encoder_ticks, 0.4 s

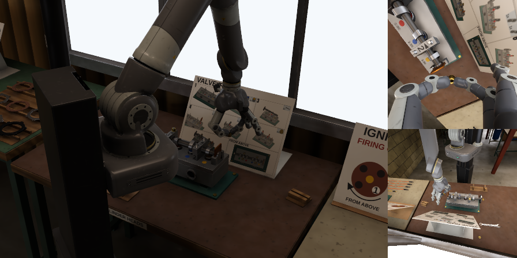R joints -5 34 21 119 -32 35 36, 485 185 203, 1 0 -100, 100 -4 1, 6, tips 0 -17 158, 30 95 176, 0 12 160, -30 100 175. Torso joints 932. Base. Camera -316 -1042 1078, 41 76 -51, 88 -47 0
1987,2432,2286,3407,1685,2446,2460,6,0,-17,158,30,95,176,0,12,160,-30,100,175,932,0,0,2048

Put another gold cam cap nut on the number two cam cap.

2017,2424,2380,3417,1609,2489,2172,0,0,-13,156,30,95,177,0,6,157,-30,99,175,932,0,0,2048
